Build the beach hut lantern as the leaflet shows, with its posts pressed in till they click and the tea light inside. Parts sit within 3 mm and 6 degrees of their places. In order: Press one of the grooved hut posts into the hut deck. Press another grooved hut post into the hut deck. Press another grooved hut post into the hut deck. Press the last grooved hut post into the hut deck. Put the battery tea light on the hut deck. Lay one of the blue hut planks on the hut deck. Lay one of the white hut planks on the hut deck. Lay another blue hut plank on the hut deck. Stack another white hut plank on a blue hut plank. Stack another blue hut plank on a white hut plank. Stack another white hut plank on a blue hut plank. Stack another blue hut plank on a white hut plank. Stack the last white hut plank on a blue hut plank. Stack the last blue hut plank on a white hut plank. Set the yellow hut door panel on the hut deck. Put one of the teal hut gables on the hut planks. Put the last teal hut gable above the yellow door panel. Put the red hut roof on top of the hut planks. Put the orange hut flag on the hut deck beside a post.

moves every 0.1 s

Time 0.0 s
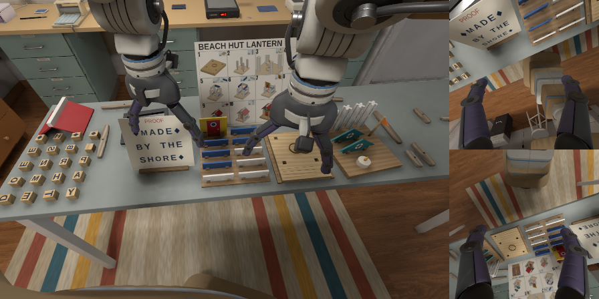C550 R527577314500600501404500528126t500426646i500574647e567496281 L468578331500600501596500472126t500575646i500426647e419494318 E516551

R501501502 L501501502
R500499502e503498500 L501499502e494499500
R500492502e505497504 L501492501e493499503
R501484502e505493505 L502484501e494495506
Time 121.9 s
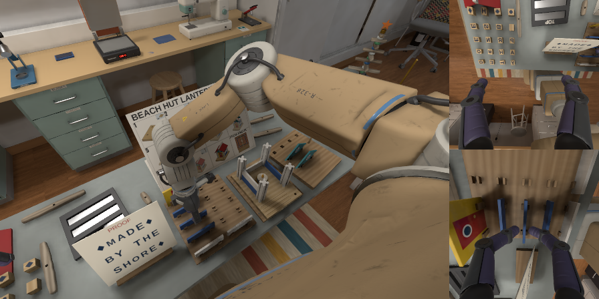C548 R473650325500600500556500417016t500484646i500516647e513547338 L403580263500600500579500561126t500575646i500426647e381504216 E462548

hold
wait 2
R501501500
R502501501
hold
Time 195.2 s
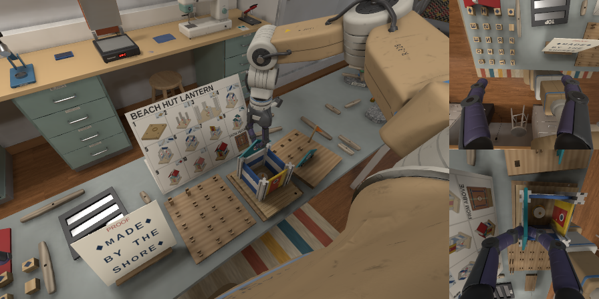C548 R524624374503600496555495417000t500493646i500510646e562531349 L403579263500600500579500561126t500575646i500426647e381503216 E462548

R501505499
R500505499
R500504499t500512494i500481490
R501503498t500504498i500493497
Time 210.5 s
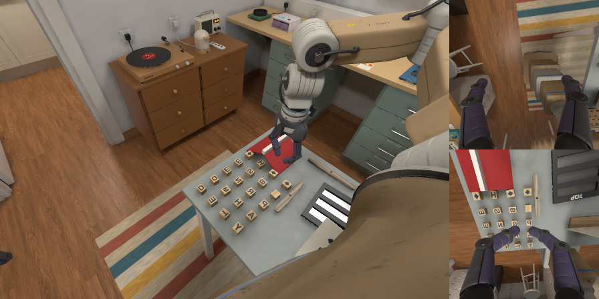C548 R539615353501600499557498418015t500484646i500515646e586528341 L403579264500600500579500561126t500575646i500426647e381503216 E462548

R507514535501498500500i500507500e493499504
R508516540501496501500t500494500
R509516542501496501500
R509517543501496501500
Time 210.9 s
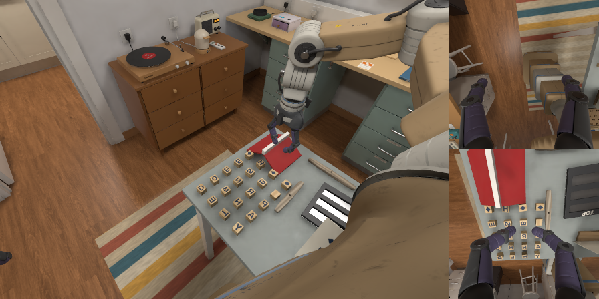C548 R543621370501600498560498420028t500477646i500522646e582529343 L403579264500600500579500561126t500575646i500426647e381503216 E462548

R509517543501496500500
R509517543502497500500
R508518541502497500500
R508519537502497501500
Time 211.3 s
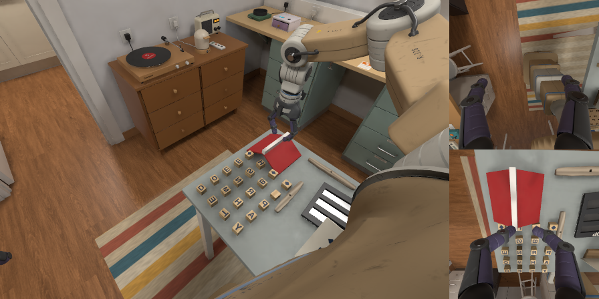C548 R547628389500600499564499423029t500477646i500522646e570533347 L403579264500600500579500561126t500575646i500426647e381503216 E462548

R505520526e470524507
R504521516501499500500e473526503
R502515506
hold
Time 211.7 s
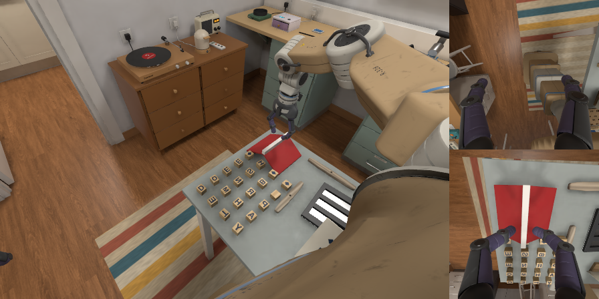C548 R549636397500600499566499425029t500477646i500522646e559542349 L403579263500600500579500561126t500575646i500426647e381503216 E462548

hold
R500500498501500500500
hold
hold
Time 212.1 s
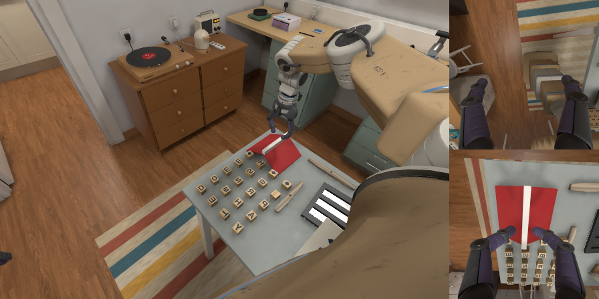C548 R548636398500600500566500425029t500477646i500522646e560542349 L403579263500600500579500561126t500575646i500426647e381503216 E462548

hold
hold
hold
hold
hold
R501501497
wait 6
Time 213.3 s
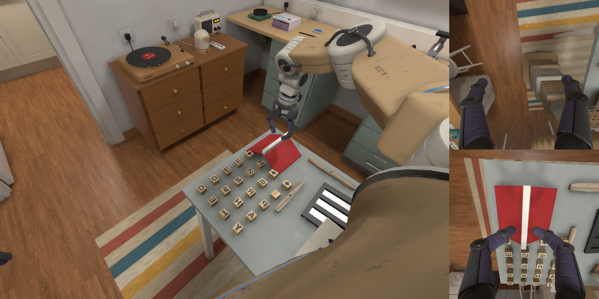C548 R549636397500600500566500425029t500477646i500522646e561542349 L403579263500600500579500561126t500575646i500426647e381503216 E462548

R500507497
R500515497500501500500
R500518497
R500517497t500504500i500496500
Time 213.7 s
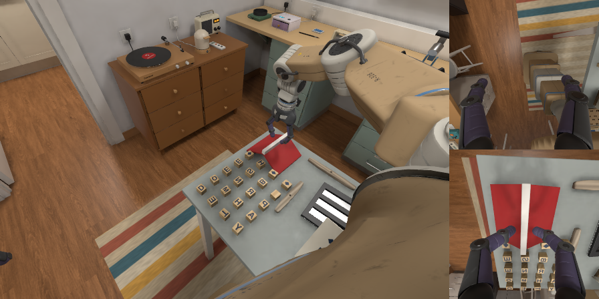C548 R549642397500600500565500424029t500477646i500522646e559546349 L403579263500600500579500561126t500575646i500426647e381503216 E462548

R500516498
R500514498t500504500i500496500
R500509498t500504500i500495500
Rt500504500
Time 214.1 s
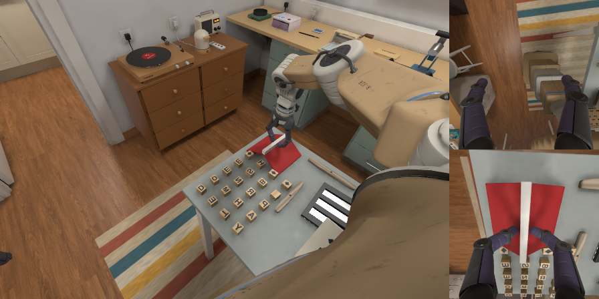C548 R549647397500600500565500424018t500483646i500517646e556550348 L403579263500600500579500561126t500575646i500426647e381503216 E462548

Rt500504500i500496500
Rt500504500i500495500
Rt500504500
Rt500499500i500499500
R501498498t500509496i500486494
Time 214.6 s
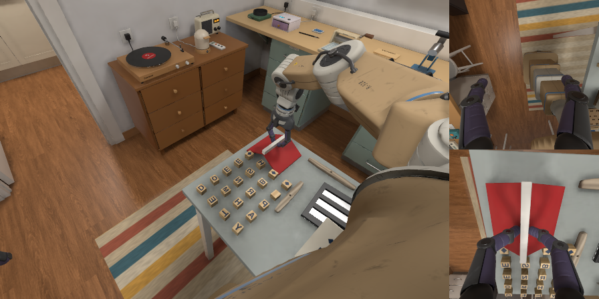C548 R548647397500600500565500424012t500486646i500514647e556550348 L403579263500600500579500561126t500575646i500426647e381503216 E462548

R501487498t500518491i500473485
R500473499t500526486i500464478
R500462499
R499456497
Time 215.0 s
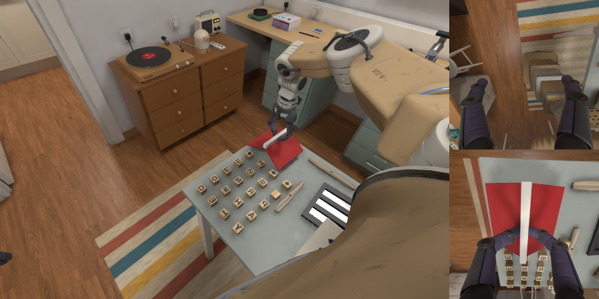C548 R549637397500600500565500424008t500488645i500512646e561542349 L403579263500600500579500561126t500575646i500426647e381503216 E462548

R493453492499498500500
R486453486499494500500
R476460478500486499500
R469469472500479499500
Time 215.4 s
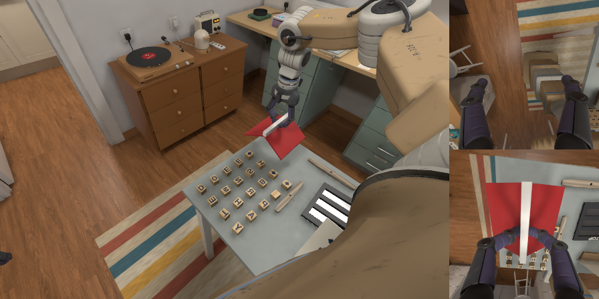C548 R544620393500600500570501429008t500488645i500512646e568530348 L403579263500600500579500561126t500575646i500426647e381503216 E462548

R465473469499476500500
R464476469499476500500e491479499
R463477468499475500500e486477499
R464479469499475500500e482478499
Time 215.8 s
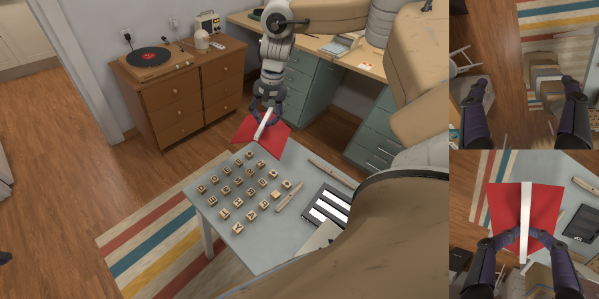C548 R527607379500600501592500462008t500488645i500512646e567522347 L403579263500600500579500561126t500575646i500426647e381503216 E462548

R464478469499475500500e479477498
R464478469499475500500e477477497
R464479469499475500500e475478496
R465480470499476500500e473478494
